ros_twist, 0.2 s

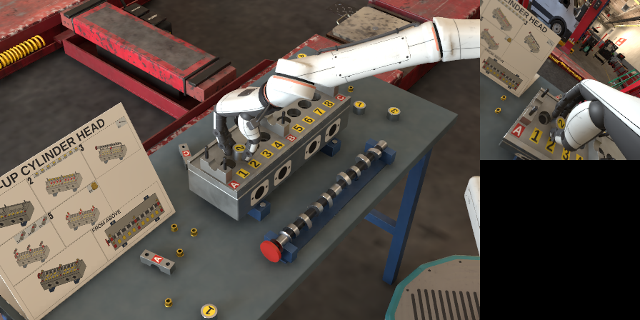R 772 -17 157, 1 -1 -100, 80 -60 2, 27, tips 20 38 177, 34 82 178, 9 91 178, -14 61 79, -31 59 72. Base. Camera 691 1104 1178, 5 -73 -68, -100 -7 0

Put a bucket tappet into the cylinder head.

twist: {linear: {x: -0.001, y: 0.011, z: 0.122}, angular: {x: 0.00, y: 0.00, z: 0.00}}
gripper: {position: 0.031}
thumb: {thumb_x: -0.001, thumb_y: -0.011, thumb_z: 0.001}
index: {index_x: 0.001, index_y: 0.016, index_z: 0.001}
middle: {middle_x: 0.000, middle_y: 0.011, middle_z: 0.002}
ring: {ring_x: 0.000, ring_y: 0.000, ring_z: 0.000}
little: {little_x: 0.000, little_y: 0.000, little_z: 0.000}
cmd_vel: {linear: {x: 0.000, y: 0.000}, angular: {z: 0.00}}
